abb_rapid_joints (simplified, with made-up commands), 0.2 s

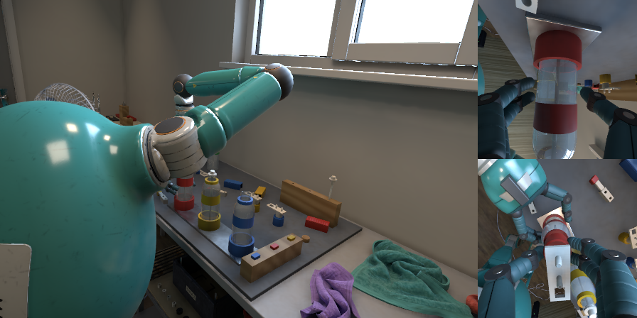R joints 119 69 -91 120 -70 81 -41, 387 -159 208, 5 -3 -100, 40 -92 4, 26, tips 0 -24 145, 12 21 146, -12 18 146. L joints 82 25 -69 73 -49 64 13, 395 -150 96, -48 -69 -54, 82 -57 -1, 64, tips 0 41 145, 12 -39 147, -12 -40 147. Torso joints 474. Base. Camera -514 -393 510, 95 6 -31, 9 -99 8
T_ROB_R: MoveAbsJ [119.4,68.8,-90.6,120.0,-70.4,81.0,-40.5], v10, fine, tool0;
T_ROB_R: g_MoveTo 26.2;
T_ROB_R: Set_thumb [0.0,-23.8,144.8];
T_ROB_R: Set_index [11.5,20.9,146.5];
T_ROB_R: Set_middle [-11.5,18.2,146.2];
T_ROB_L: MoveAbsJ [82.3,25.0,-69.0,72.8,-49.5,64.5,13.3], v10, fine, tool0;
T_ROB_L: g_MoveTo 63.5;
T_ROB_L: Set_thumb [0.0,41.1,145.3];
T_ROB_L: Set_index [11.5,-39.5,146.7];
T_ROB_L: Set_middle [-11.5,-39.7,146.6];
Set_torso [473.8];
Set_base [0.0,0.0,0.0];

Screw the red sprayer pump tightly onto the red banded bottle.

T_ROB_R: MoveAbsJ [117.1,70.1,-87.7,120.5,-71.1,81.1,-70.1], v60, fine, tool0;
T_ROB_R: g_MoveTo 11.6;
T_ROB_R: Set_thumb [0.0,6.7,131.1];
T_ROB_R: Set_index [11.5,-6.0,134.5];
T_ROB_R: Set_middle [-11.5,-4.6,136.5];
T_ROB_L: MoveAbsJ [82.4,25.1,-69.0,72.9,-49.5,64.5,13.4], v10, fine, tool0;
T_ROB_L: g_MoveTo 64.0;
T_ROB_L: Set_thumb [0.0,41.6,145.3];
T_ROB_L: Set_index [11.5,-39.8,146.7];
T_ROB_L: Set_middle [-11.5,-39.6,146.7];
